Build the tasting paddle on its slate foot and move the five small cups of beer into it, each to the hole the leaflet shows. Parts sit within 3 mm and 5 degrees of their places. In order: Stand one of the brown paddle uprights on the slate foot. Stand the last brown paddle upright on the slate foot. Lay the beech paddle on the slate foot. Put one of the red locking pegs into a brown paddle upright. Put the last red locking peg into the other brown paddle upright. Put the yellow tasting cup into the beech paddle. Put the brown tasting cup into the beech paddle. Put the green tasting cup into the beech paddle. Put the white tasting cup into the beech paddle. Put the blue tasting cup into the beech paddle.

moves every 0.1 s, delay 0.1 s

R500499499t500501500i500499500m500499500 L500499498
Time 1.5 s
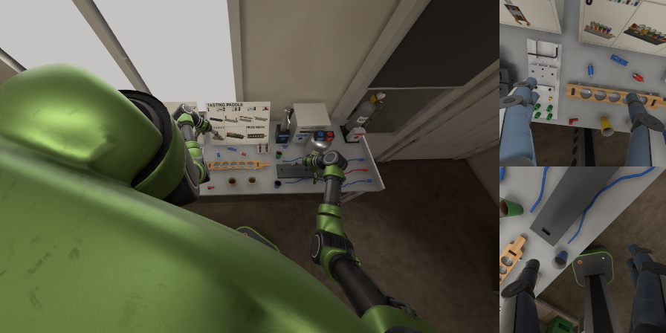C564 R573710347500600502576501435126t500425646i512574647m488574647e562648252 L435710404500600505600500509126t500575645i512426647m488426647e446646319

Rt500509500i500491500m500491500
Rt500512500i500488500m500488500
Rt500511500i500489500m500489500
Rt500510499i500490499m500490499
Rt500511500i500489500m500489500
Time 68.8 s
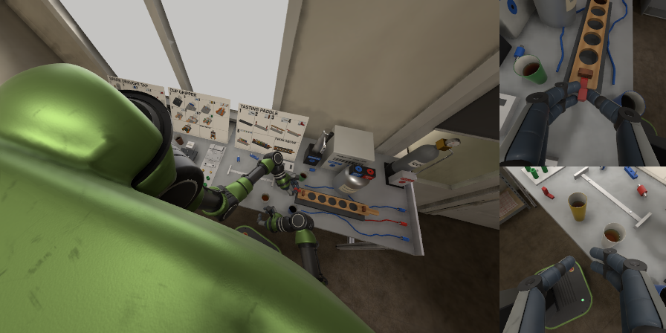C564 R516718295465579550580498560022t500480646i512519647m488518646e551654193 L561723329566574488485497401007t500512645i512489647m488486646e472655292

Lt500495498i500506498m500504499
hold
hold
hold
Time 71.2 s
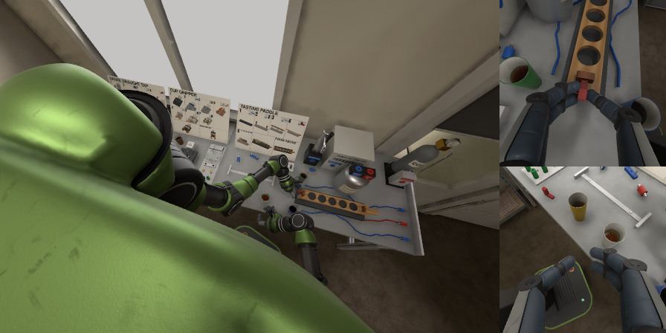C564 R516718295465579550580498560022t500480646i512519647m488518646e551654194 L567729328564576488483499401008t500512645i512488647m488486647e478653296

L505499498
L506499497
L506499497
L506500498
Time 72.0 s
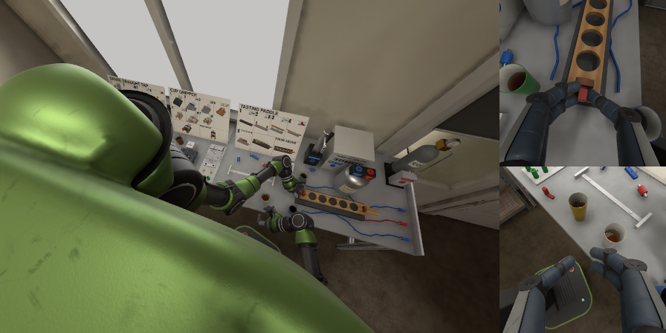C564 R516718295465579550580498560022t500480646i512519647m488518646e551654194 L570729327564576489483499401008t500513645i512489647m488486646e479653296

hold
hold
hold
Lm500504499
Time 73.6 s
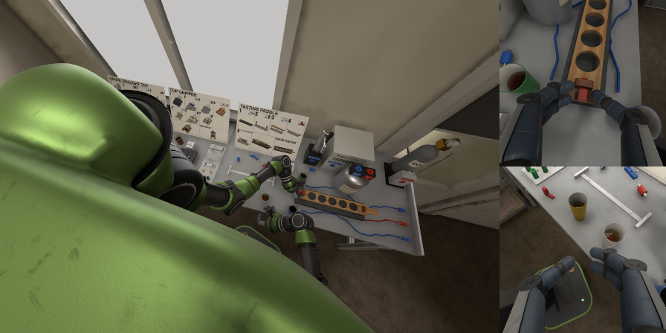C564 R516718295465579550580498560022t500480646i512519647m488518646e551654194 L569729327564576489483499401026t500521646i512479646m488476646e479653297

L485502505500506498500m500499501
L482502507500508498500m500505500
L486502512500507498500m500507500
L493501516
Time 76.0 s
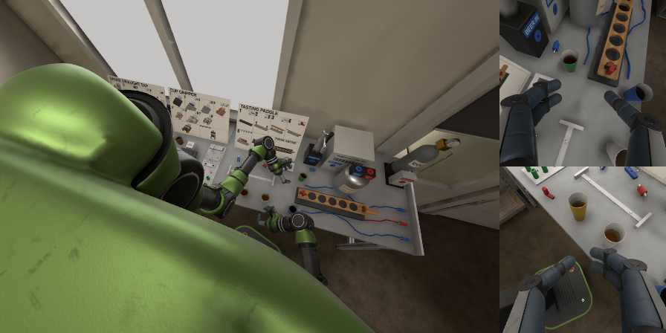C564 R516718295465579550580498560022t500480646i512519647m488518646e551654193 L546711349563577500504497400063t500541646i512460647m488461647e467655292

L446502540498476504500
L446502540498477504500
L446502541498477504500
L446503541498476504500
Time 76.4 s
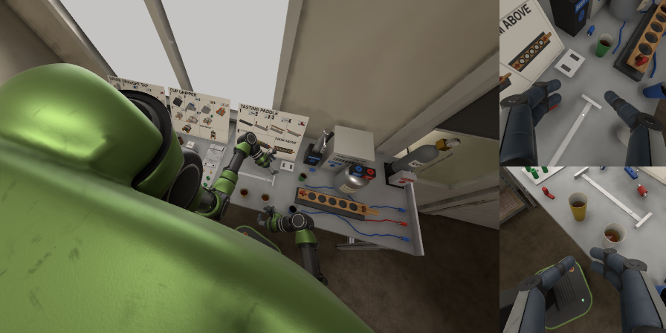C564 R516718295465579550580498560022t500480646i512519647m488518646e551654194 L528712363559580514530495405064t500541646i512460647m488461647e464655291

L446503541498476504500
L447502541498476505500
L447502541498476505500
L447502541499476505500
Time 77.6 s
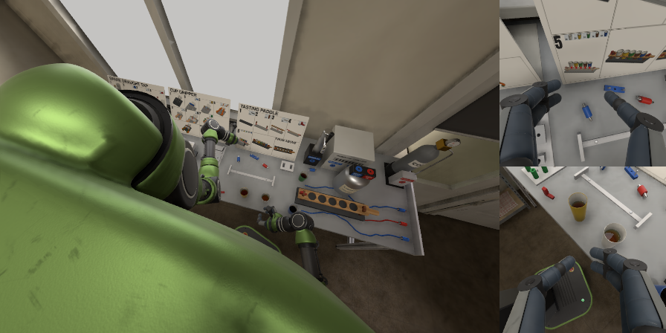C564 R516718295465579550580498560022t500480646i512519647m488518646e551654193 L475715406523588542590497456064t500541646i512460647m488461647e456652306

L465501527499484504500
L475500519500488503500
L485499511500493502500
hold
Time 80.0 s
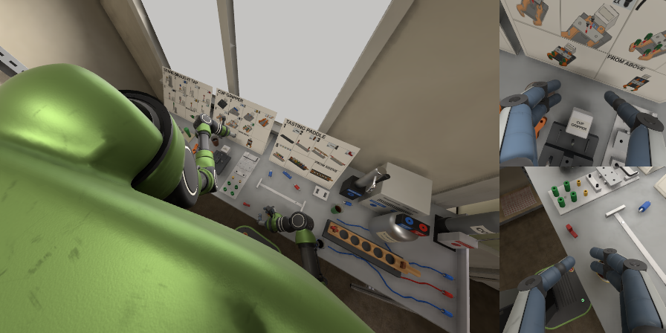C564 R517718294465579550580498560022t500480646i512519647m488518646e552654191 L463716414512589544597500474064t500541646i512460647m488461647e455650309

B505516521
hold
hold
hold
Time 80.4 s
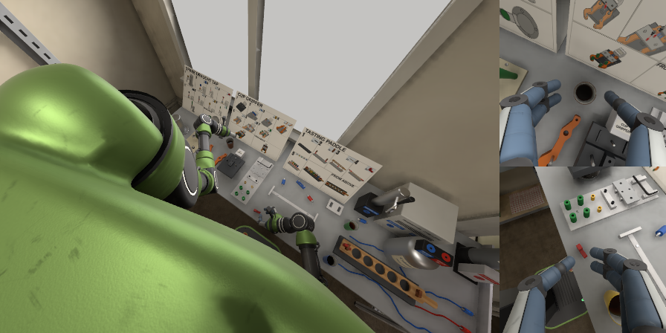C564 R517718294465579550580498560022t500480646i512519647m488518646e552653192 L464715415512589544597500474064t500541646i512460647m488461647e456650310

hold
hold
hold
hold
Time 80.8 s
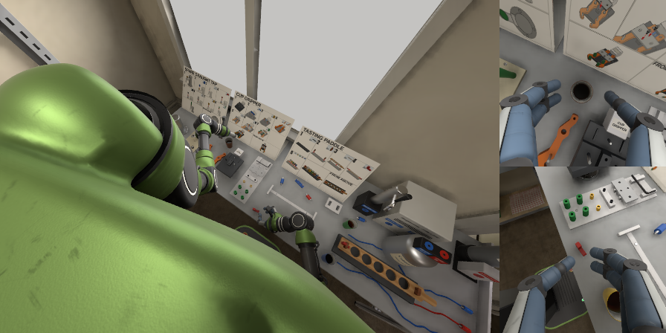C564 R516718295465579550580498560022t500480646i512519647m488518646e551654193 L463715416511589544597500474064t500541646i512460647m488461647e454650312

hold
hold
R499501501500497500500
R496503506500494500500
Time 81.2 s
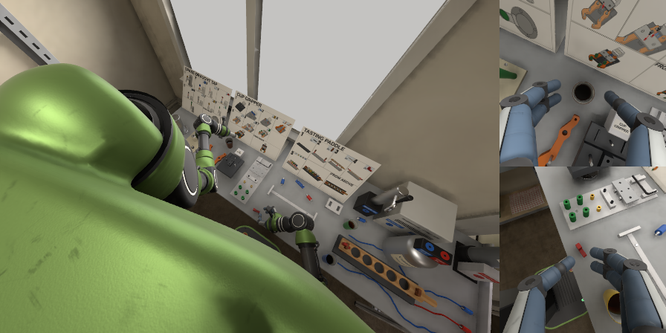C564 R516718295465579550580498560022t500480646i512519647m488518646e551654194 L463715416511589544597500474064t500541646i512460647m488461647e454650312

R492505513500488500500
R489508517500484500500
R487511521500481500500
R486515521500480500500
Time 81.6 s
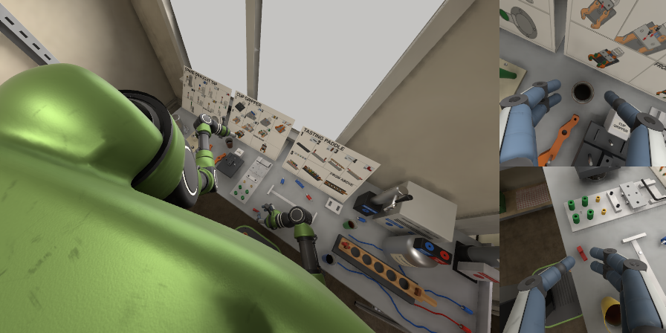C564 R513720299458579545571498570022t500480646i512519647m488518646e551656204 L463715416511589544597500474064t500541646i512460647m488461647e454650312

R488522519500482501500
R490528515500485501500
R494528509
R497524504500495500500
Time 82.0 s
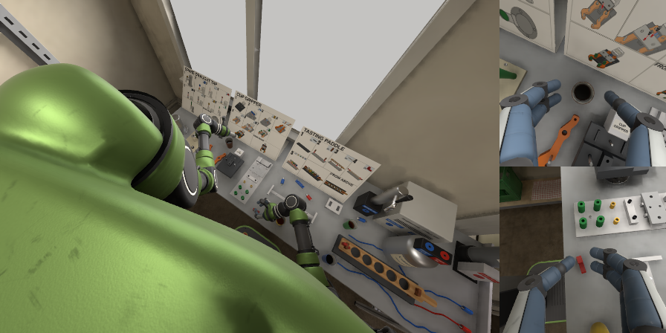C564 R510726305450579537558498582022t500480646i512519647m488518646e551656216 L463715415511589544597500474064t500541646i512460647m488461647e454650311

R499515500
R500508499
hold
hold
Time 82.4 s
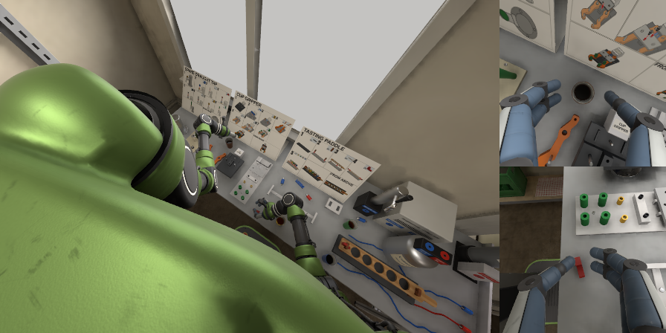C564 R509733306449578535554498584022t500480646i512519647m488518646e551656221 L463715415511589544597500474064t500541646i512460647m488461647e454650311

hold
hold
hold
hold
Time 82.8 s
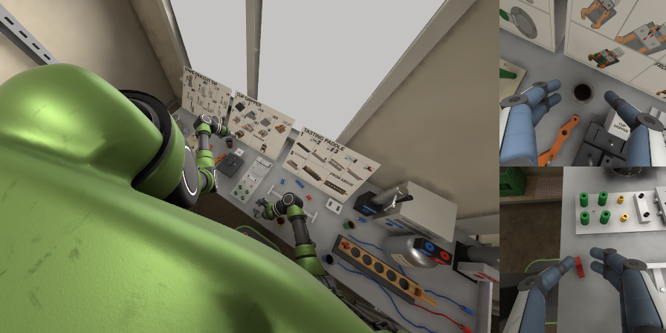C564 R509733306449579535554498584022t500480646i512519647m488518646e551656221 L463715415511589544597500474064t500541646i512460647m488461647e454650311

hold
hold
R500500497500498500500
R499502496500495500500
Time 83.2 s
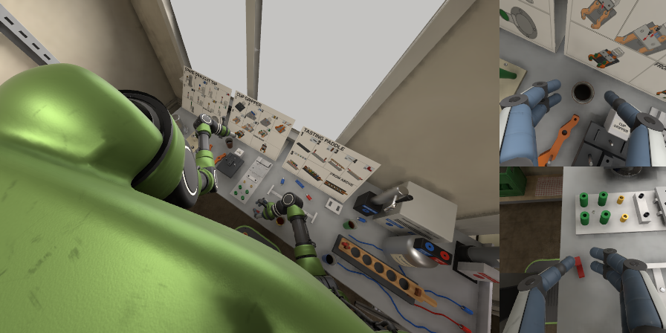C564 R509733306449579535554498584022t500480646i512519647m488518646e551656221 L463715415511589544597500474064t500541646i512460647m488461647e454650311

R498503496500491500500
R497505495500488500500
R497507495500487500500 L500499499
R497509496500489500500
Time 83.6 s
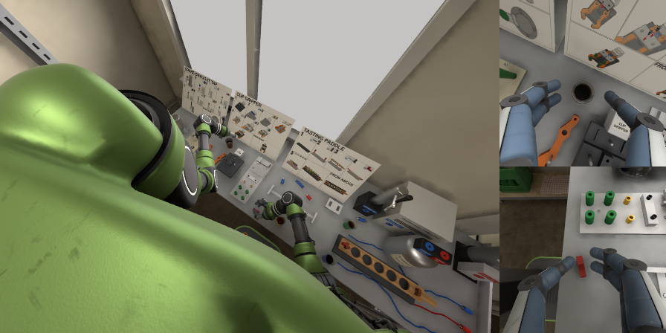C564 R508734305446579530547498588022t500480646i512519647m488518646e550656224 L463715415511589544597500474064t500541646i512460647m488461647e454650312

R498515496500492500500
R499520497t500504500i500496500m500496500
R500521497t500505500i500495500
R500518499t500505500m500495500
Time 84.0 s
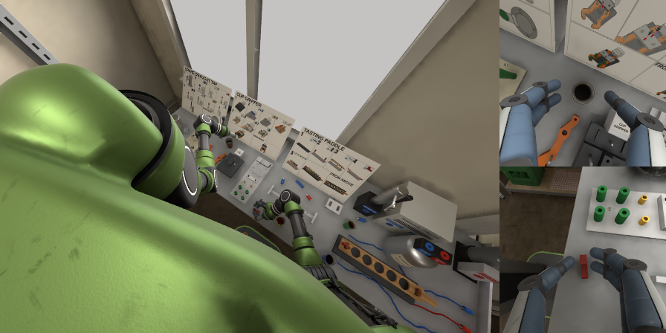C564 R507740304443578525537498593019t500482646i512518647m488517647e550655230 L463715415511589544597500474064t500541646i512460647m488461647e454650311

R500512499t500505500i500495500m500495500
Rt500505500i500495500m500495500
Rt500505500i500495500m500495500
Rt500502499i500499499m500499500
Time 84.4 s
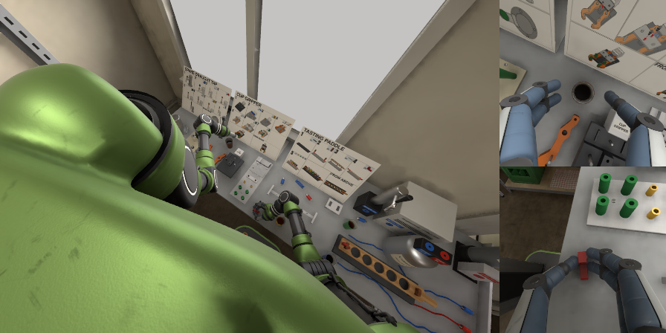C564 R507743304443578525537498593009t500486646i512513647m488512647e550655232 L463715415511589544597500474064t500541646i512460647m488461647e454650311

Rt500505497i500497498m500497498
Rt500508496i500495498m500495498
Rt500509496i500493497m500494497
hold
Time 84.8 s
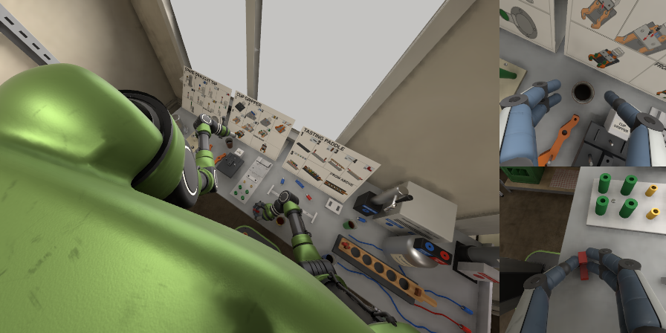C564 R507743304443579525537498593008t500488645i512513647m488512646e550655233 L463715415511589544597500474064t500541646i512460647m488461647e454650311

R501495498
R501486498t500507497m500494498
R503472498t500506498i500494498m500495499
R507458497500502500500t500505498i500495498m500496499
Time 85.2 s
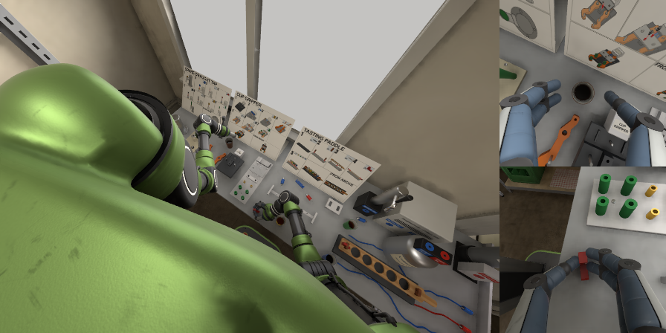C564 R507742304443579524537498593008t500488645i512513646m488512646e550655231 L463715415511589544597500474064t500541646i512460647m488461647e454650311

R517453494500507500500
R530455491500513500500m500495498
R542466488500519500500t500507498i500494498m500494498
R550478486501522500500t500507497
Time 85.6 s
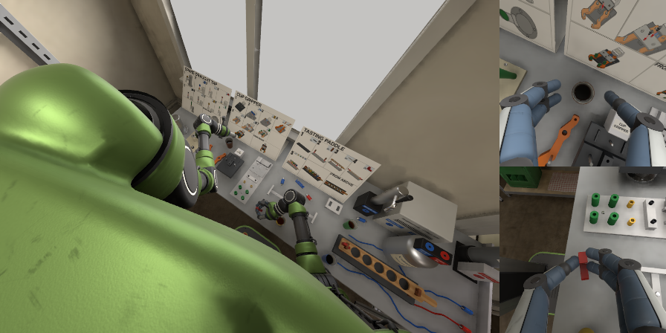C564 R514727302446579529545498589008t500488645i512513646m488512646e551656217 L463715415512589544597500474064t500541646i512460647m488461647e454650311

R554487485501524500500i500493498
R555492485500525500500
R555494486500525499500
R555495486500526499500
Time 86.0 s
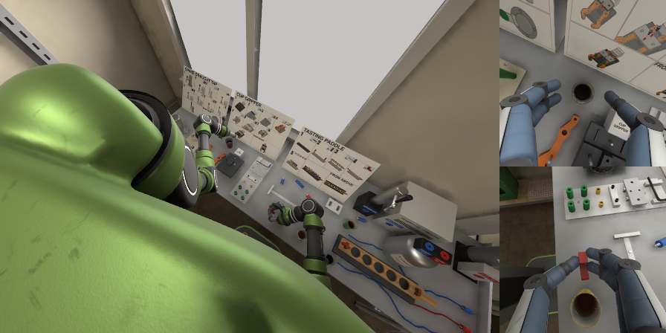C564 R531722299455579543567498574008t500488645i512513647m488512646e548656205 L463715416512589544597500474064t500541646i512460647m488461647e454650312

R555496486500526499500
R556496486500526499500
R556496486500525499500
R556495486500525499500
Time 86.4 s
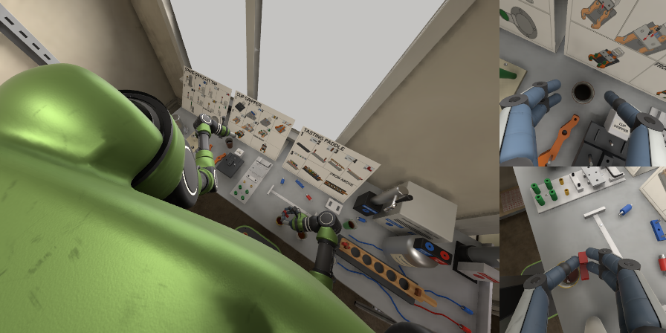C564 R550721295470579553585498552008t500488645i512513647m488512646e542655200 L463715416512589544597500474064t500541646i512460647m488461647e454650312

R555496486500525499500
R555496487500525499500
R555496486500526499500
R556495487500526499500
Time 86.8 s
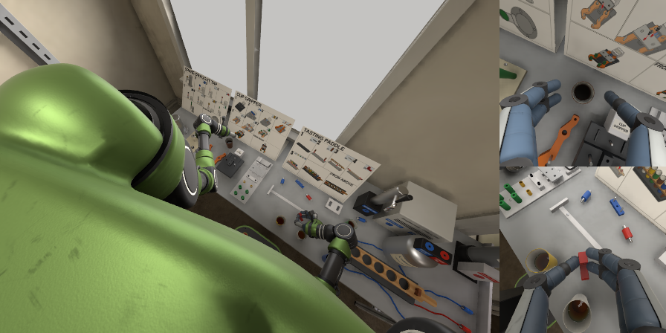C564 R568719291486579560596497527008t500488645i512513647m488512646e536654200 L463715416511589544597500474064t500541646i512460647m488461647e454650312

R556495487500526499500
R556495487500525499500
R556496486500525499500
R555496485500525499500
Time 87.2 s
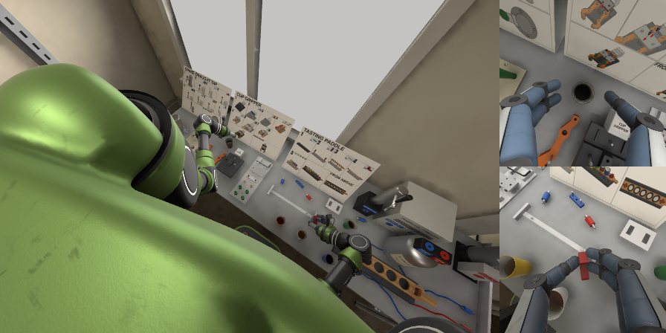C564 R587718287503579561600497498008t500488645i512513647m488512646e534654204 L463715416511589544597500474064t500541646i512460647m488461647e454650312

R553496483499526499500
R551495482499526499500
R550495480499525499500
R549495479500525499500
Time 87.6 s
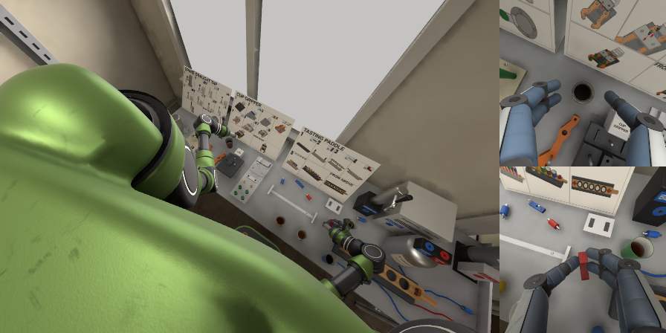C564 R604716282521579557595496470008t500488645i512513647m488512646e534654208 L463715416511589544597500474064t500541646i512460647m488461647e454650312

R548495477500525499500
R546495475500525500500
R545495473500525500500t500506498i500492496m500493497
R543495471499525500500
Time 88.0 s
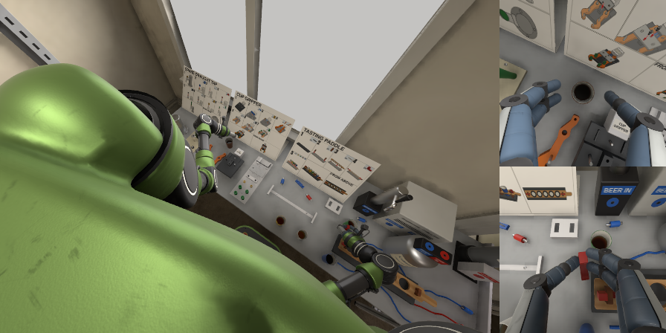C564 R619715275534579550585496448008t500488645i512513647m488512646e534655210 L463715416511589544597500474064t500541646i512460647m488461647e454650312

R542495469499525499500
R541495468499525499500
R540495466499526499500
R539495465500526500500
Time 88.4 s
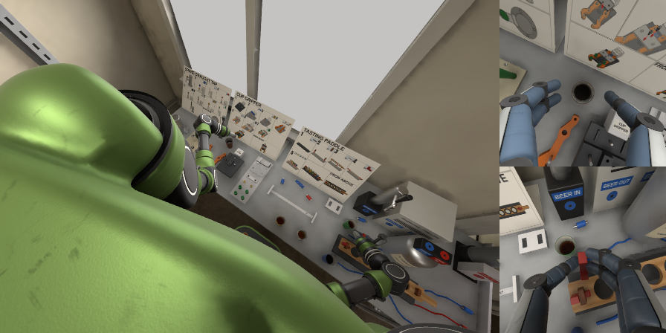C564 R635714264548580536565496424007t500487645i512512646m488512646e536655213 L463715416511589544597500474064t500541646i512460647m488461647e454650312

R538495464500525500500
R538495463499525500500t500506498i500494498m500495498
R537495462499525500500t500505499i500495499m500496499
R537495462499525499500t500506498i500495498m500495498
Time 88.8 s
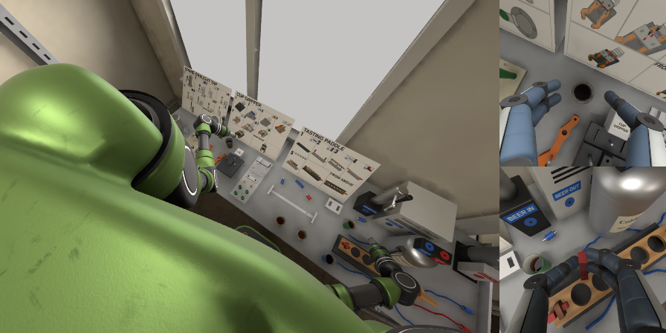C564 R647712252556580521540496409008t500487645i512512646m488512646e539656214 L463715416511589544597500474064t500541646i512460647m488461647e454650312

R537495462499525499500i500493498
R537495462499525500500t500507497i500493497m500494498
R538495463499525500500
R538495462500525500500
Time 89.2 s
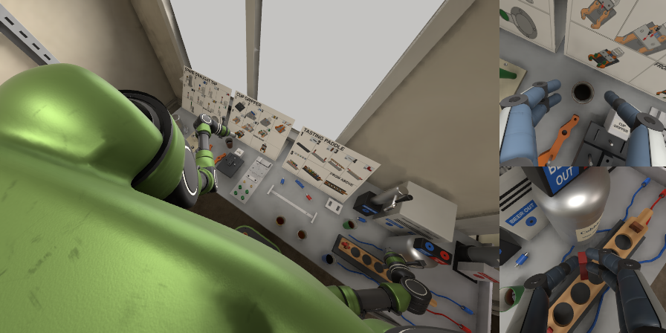C564 R660711240560580504513495401008t500487645i512512646m488512646e544656215 L463715416511589544597500474064t500541646i512460647m488461647e454650312

R538495463500525500500
R537495462499525500500
R538494462499525499500
R538495463499525499500
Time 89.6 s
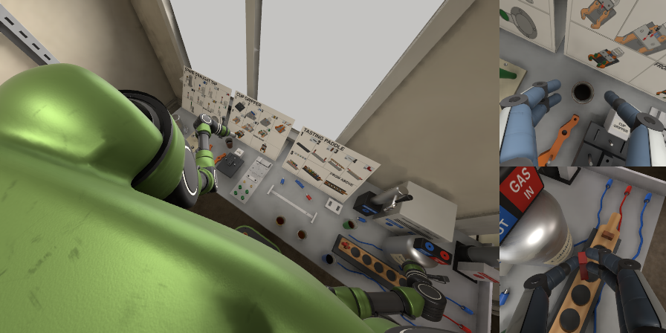C564 R671709229558580489488495401008t500487645i512512646m488512646e550656216 L463715416511589544597500474064t500541646i512460647m488461647e454650312

R538495463499525500500
R538495463499525500500
R538498463499524500500
R536505464499524500500
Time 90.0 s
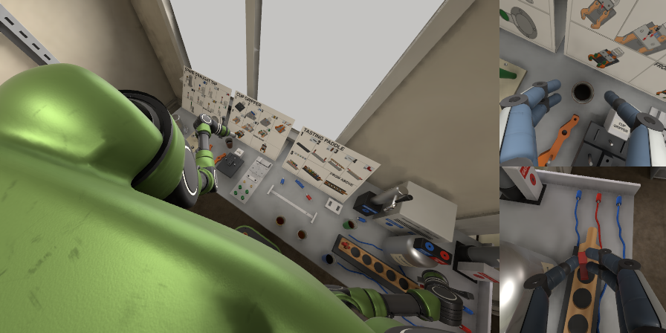C564 R685708215552580470458493410008t500487645i512512646m488512646e564655216 L463715416511589544597500474064t500541646i512460647m488461647e454650312

R532516468500521500500
R524530475500516499500
R516535483500510499500
R507533491
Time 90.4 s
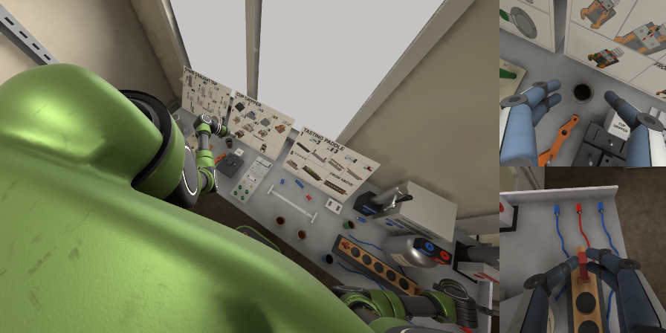C564 R695714205544580459439493421008t500487645i512512646m488512646e575653215 L462715416511589544597500474064t500541646i512460647m488461647e454650312

R502524496499502500500
R500514499500501500500
Rt500504498i500495498m500496498
hold
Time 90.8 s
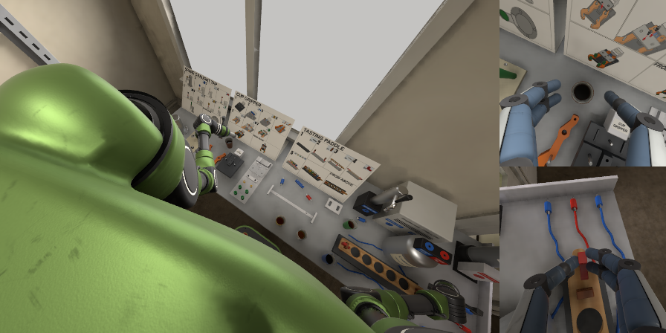C564 R696722203543580457436493423008t500487645i512512646m488512646e578652215 L462715416511589544597500474064t500541646i512460647m488461647e454650312

hold
Rt500505499
R499499499
hold
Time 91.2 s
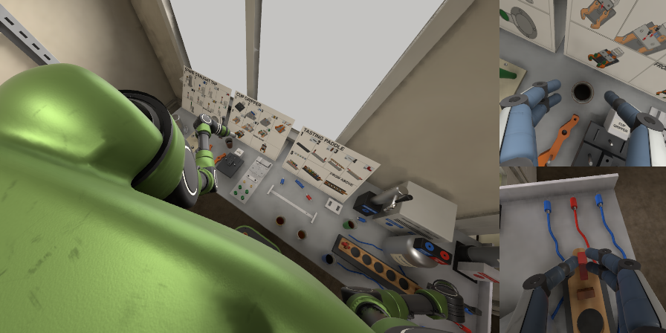C564 R696722203543580457436493423008t500487645i512512646m488511646e578652215 L463715416511589544597500474064t500541646i512460647m488461647e454650312

R499500499
R498505501499499500500
R496511502499498500500
R495515504499498500500
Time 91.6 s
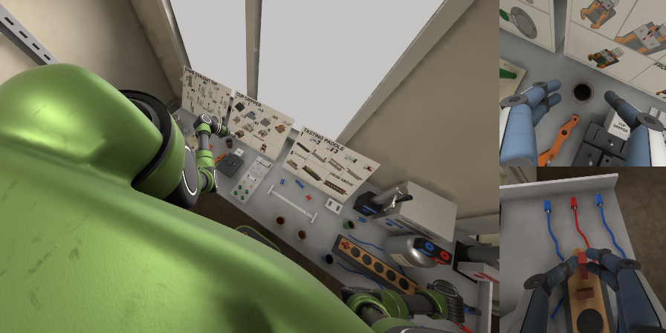C564 R696723204543580457436493423008t500487646i512512646m488511645e578652215 L463715416511589544597500474064t500541646i512460647m488461647e454650312

R495517504499497500500
R494514505
R493509505499498500500
R494504504
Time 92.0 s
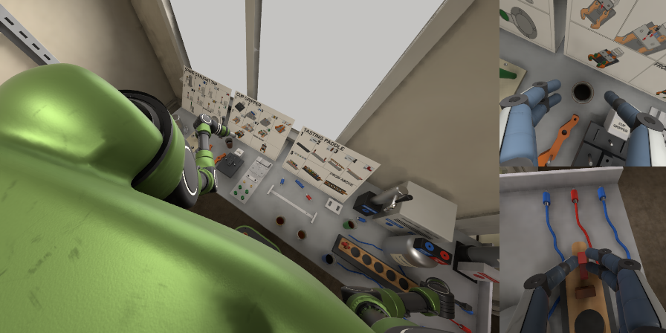C564 R694728205544579458438492422008t500487646i512512646m488511645e578652215 L463715416511589544597500474064t500541646i512460647m488461647e454650312

R496502502m500498500
hold
hold
hold
